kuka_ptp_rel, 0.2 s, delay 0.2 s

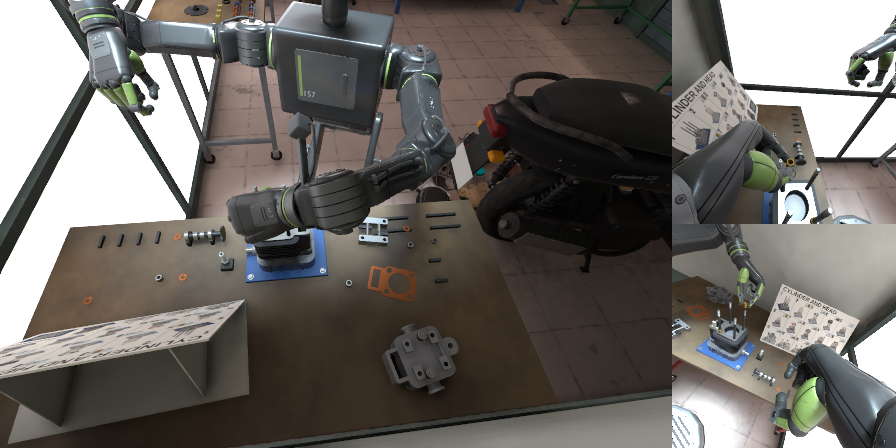R joints 102 69 -57 106 106 -91 29, 406 -271 1098, -10 24 -97, 94 35 -1, 11, tips 18 28 106, 17 66 108, 6 44 74, -10 40 66, -22 39 60. L joints 93 12 -61 45 117 -87 -3, 547 -16 1049, -54 -38 -75, -57 82 0, 0, tips 15 -36 125, 16 -58 126, 7 -44 67, -10 -41 60, -22 -40 54. Torso joints 297. Base. Camera 842 196 1498, -54 -11 -83, -24 97 3

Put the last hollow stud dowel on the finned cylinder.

R: GRIP(11.5)
L: PTP_REL {A1 -0.55, A2 0.14, A3 0.01, A4 0.32, A5 -0.19, A6 0.29, A7 -0.22}
